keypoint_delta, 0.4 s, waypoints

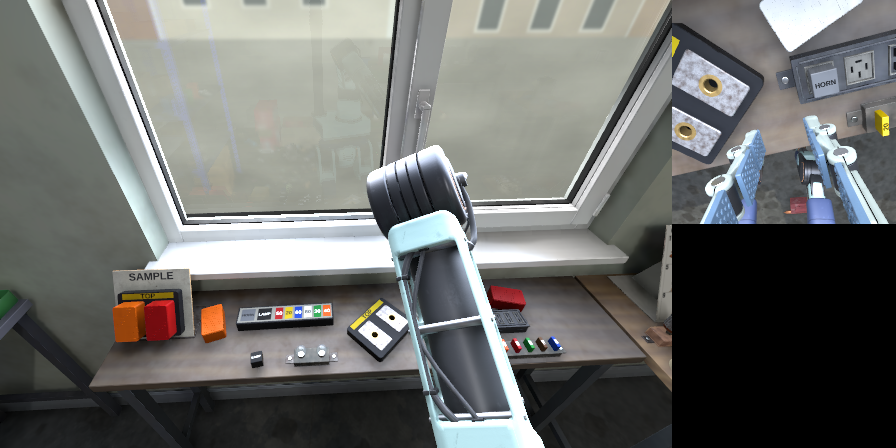R 248 652 493, 0 99 -16, 100 1 7, 43. Base. Camera 776, 0 60 80, 100 0 0

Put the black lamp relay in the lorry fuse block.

R364497428492502545492504550 B500500500
